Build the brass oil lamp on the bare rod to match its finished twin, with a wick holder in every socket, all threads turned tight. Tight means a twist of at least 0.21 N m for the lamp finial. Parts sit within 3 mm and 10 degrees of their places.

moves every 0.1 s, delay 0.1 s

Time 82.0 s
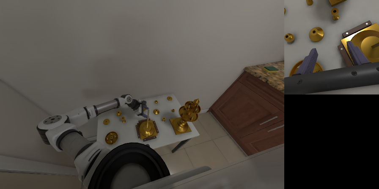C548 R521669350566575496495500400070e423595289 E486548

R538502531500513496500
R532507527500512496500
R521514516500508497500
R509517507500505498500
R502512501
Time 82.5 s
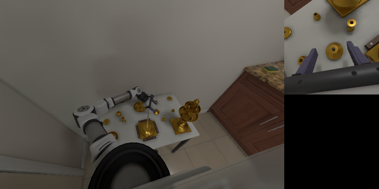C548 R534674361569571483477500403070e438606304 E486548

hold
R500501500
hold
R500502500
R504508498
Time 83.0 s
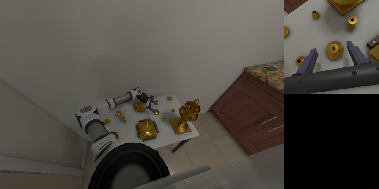C548 R534675361569571483477500403070e438606304 E486548

R508516497
R509522496
R507522497
R504517498
R501511499
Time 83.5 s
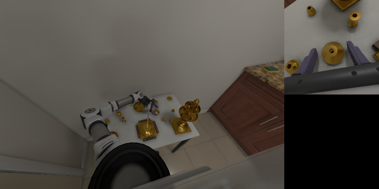C548 R538684359569571483477500403070e442612305 E486548

R500505500
hold
hold
R500501500500500500473
hold
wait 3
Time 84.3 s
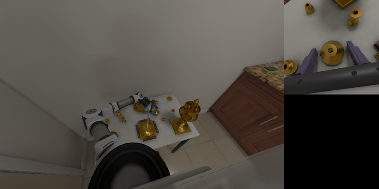C548 R538685359569570483477499403068e442612305 E486548

hold
hold
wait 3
R500489500
R499476500500502500500
R493461496501506500500
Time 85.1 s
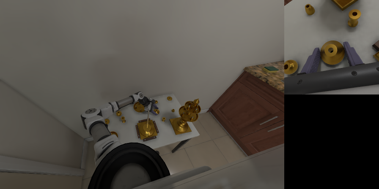C548 R538681359569571483476500403055e441610305 E486548

R485454490500510500500
R477453485500512500500
R473456481500513499500
R472457478500512499500
R474455478500511500500
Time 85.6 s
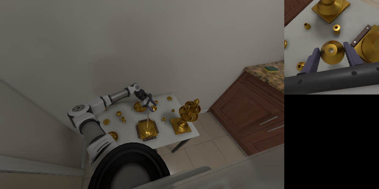C548 R525657350563571469456500410055e432598301 E486548

R477454479500511500500
R479453480499510500500
R479452480499509500500
R478452482500509500500e488473487
R477452484500509499500e490473488
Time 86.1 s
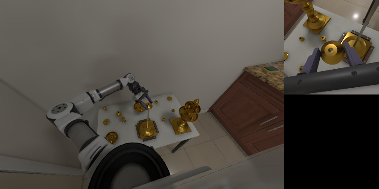C548 R514633340557571459442500419055e425585294 E486548

R477452486499508499500
R477452487499508500500
R478452486500508500500
R483457484500508500500
R490464482499508500500
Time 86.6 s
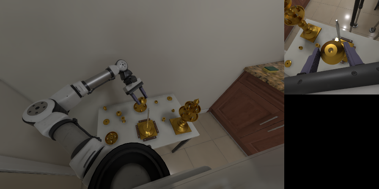C548 R504610333551571452431500428055e421573288 E486548

R501479482499506500500e498488495
R508492485e499493497
R508499491
R503499497
hold
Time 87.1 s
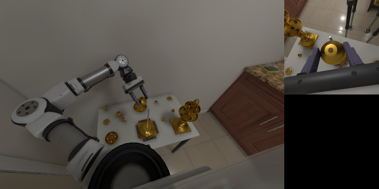C548 R506606328549571449428500430055e421570287 E486548

hold
R508500492
R517502484
R520504481
R516505484
R512506488
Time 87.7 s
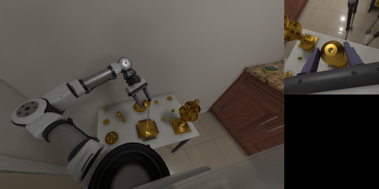C548 R512608322549571449428500430055e420571286 E486548

R509506491500500499500
R505507495
R501508499
R499512501
R500515501e500503500
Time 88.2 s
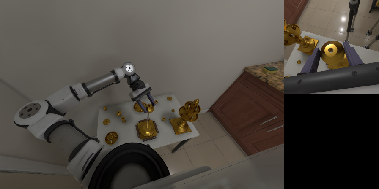C548 R515612319549571449428500430055e420574286 E486548

R500517500e499505499
R500516500e499507500
R500510500
hold
hold
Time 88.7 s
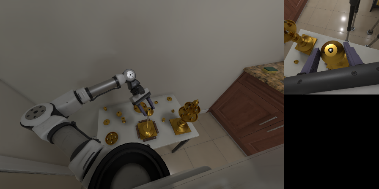C548 R515622319549571449428500430055e420578286 E486548

hold
hold
hold
R500513500
R500528500
R500542500
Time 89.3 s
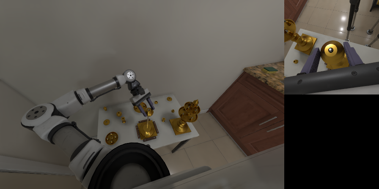C548 R515625319549571449428500430055e420581287 E486548

R500549500
R500554500
R500555500e504525501
R500555501e506524503
R500554501e507524503
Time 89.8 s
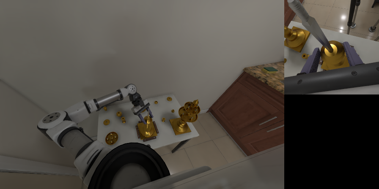C548 R515652319549570449428500431055e422595287 E486548

R500554501
R501552501
R501538500
R501522501
R500510501
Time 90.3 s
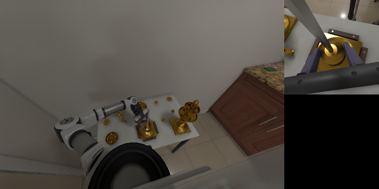C548 R515677318549570449428500431055e426606288 E486548

R501505501500499500510
R501502501500499500509
hold
hold
hold
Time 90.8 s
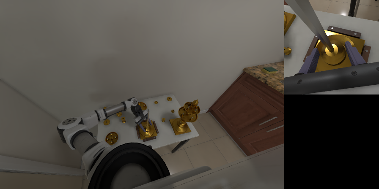C548 R515678319549570449428499430065e426606289 E486548

R499502499501500500500
hold
hold
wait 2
R493493505501499500500
R485485512501498500503
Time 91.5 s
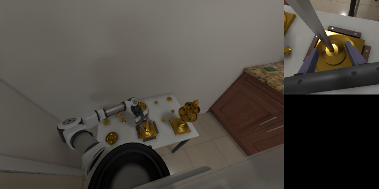C548 R515678320549571449428500430064e426606288 E486548

R474478519500493500500
R464478521500488500500
R456483519500485500500
R451490516500485500500
R449496514500486500500
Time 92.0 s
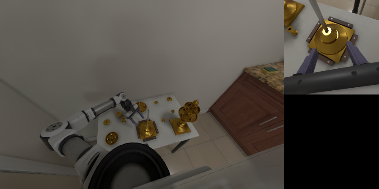C548 R493668330559571462446500416067e419600277 E486548

R448499512500486500500
R448501508500486500500
R447502505500486500500
R447502503500486500500
R447503503500486500500
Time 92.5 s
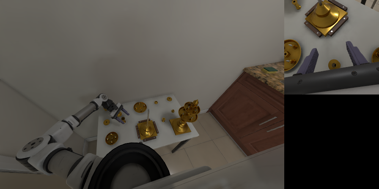C548 R466669333567571478469500405067e414599262 E486548

R447504502500486500500
R447504502500487500500
R446505502500487500500
R447506503500487500500
R452510502500487500500
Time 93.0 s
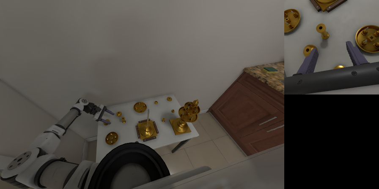C548 R441671334571570493490500400067e413600254 E486548

R461514502500488500500e500504499
R476518502500492501500e501506502
R490519501500496501500
R499513500
R500505500
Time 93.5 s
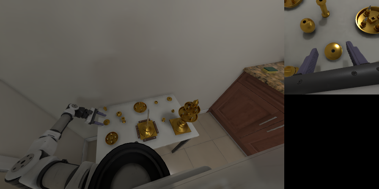C548 R430679335571570502503500400067e414603253 E486548

hold
hold
R504506501
R507513501
R508518501
R506517501
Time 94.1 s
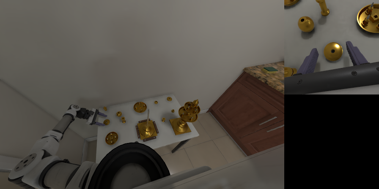C548 R431682335571571502503500400067e414606254 E486548

R504513501
R502508501
R501504500
hold
R500501500500500500472
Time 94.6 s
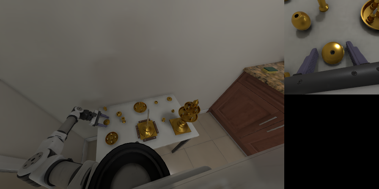C548 R433687335571571502503500400066e415608255 E486548

hold
hold
hold
hold
hold
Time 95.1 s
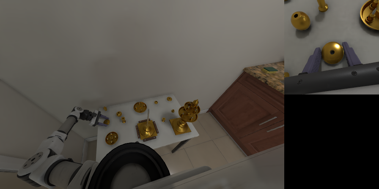C548 R433687335571571502502500400050e415608256 E486548

hold
hold
R500488500
R502474500
R510460498
R521455495
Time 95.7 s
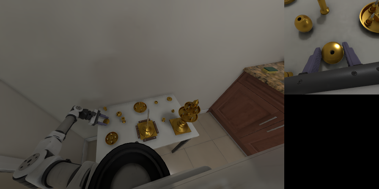C548 R433680335571571502503500400050e413603252 E486548

R529455493500501500500
R535458492
R538460491500501499500e495476486
R539461490e496476487
R538461490500501499500e498480489
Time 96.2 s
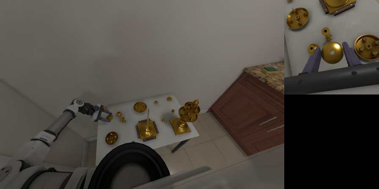C548 R452656331570571501502500400050e410590243 E486548

R538461490e499482491
R537460490500501499500e499480493
R537460490
R537459490499501499500
R537460490
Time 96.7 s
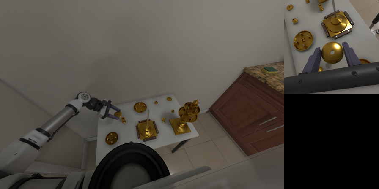C548 R470639326571571500500500400050e410580239 E486548

R537459491500501500500
R536459492
R537460493500501499500
R538462493e502478509
R539468494500501499500e502477511
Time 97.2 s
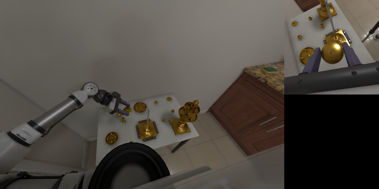C548 R489618322570571499499500400050e410569241 E486548

R538476495e503482516
R531487497
R523496499
R513500500
hold
